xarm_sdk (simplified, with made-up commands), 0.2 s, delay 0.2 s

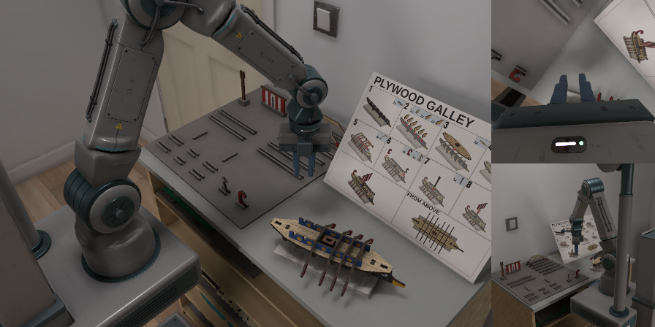R 472 -143 117, 0 -1 -100, 67 -75 1, 20. Base. Camera -158 -674 840, 50 58 -65, 73 -68 -5
arm.set_servo_cartesian([472.5, -143.3, 117.1, 179.7, 0.2, 41.7])
arm.set_gripper_position(153)
base.move(0.0, 0.0, 0.0)

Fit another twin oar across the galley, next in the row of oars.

arm.set_servo_cartesian([552.2, -77.8, 113.8, 179.9, 0.0, 59.9])
base.move(0.1, 0.0, 0.0)
